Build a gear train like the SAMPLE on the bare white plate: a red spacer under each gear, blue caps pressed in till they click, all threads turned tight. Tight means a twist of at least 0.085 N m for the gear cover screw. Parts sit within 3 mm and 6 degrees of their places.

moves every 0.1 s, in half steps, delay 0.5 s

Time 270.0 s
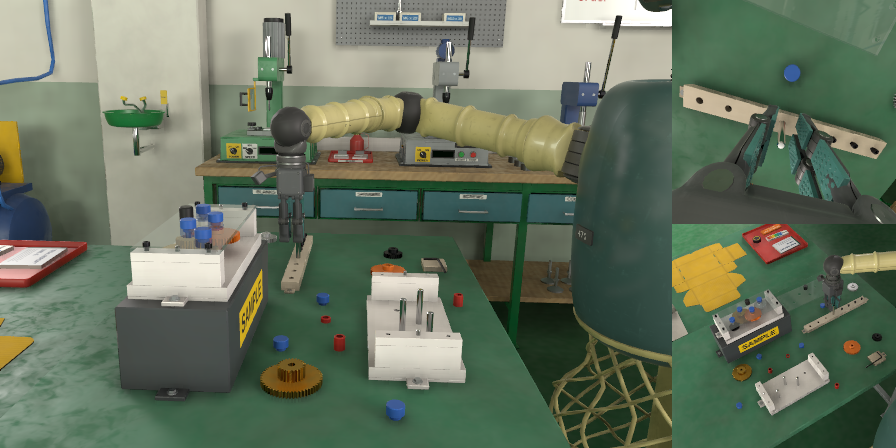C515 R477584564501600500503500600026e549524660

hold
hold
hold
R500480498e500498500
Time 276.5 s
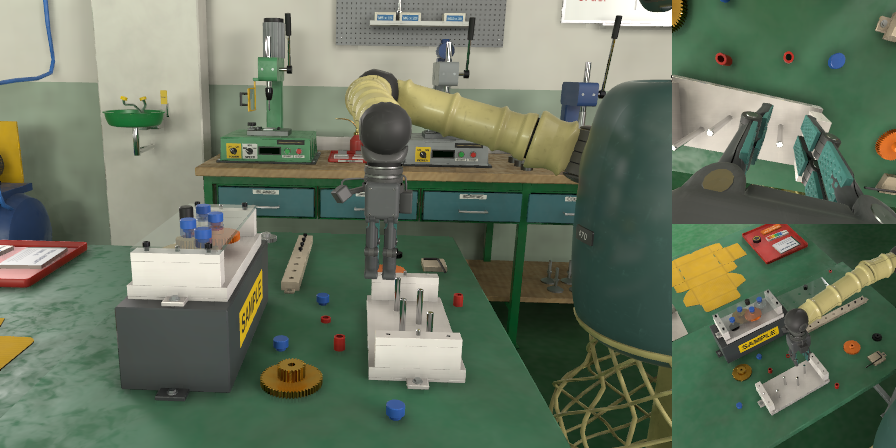C515 R516576490500600500519500598040e523511609

R475516501500514502500
R494506501500504502500
hold
R502498498
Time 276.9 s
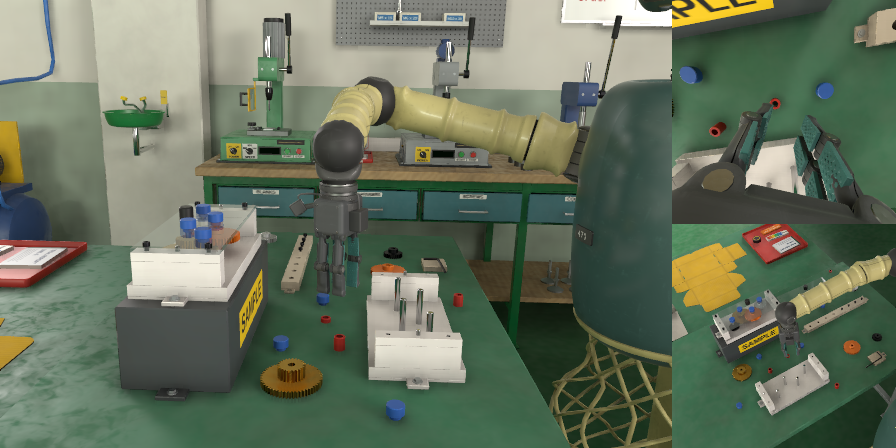C515 R500586490501600501550499586040e522515607

hold
hold
hold
R502500498
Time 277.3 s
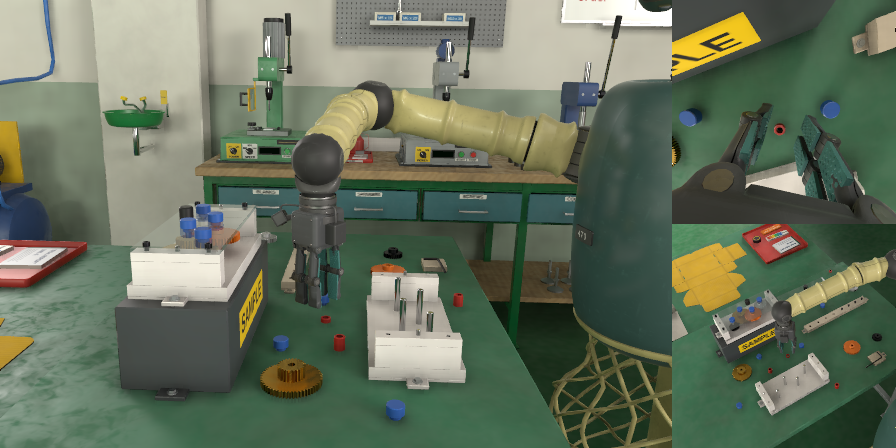C515 R494590490501600501561499579040e521517606

hold
R500500498
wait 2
R502516498500500500494
R503532497
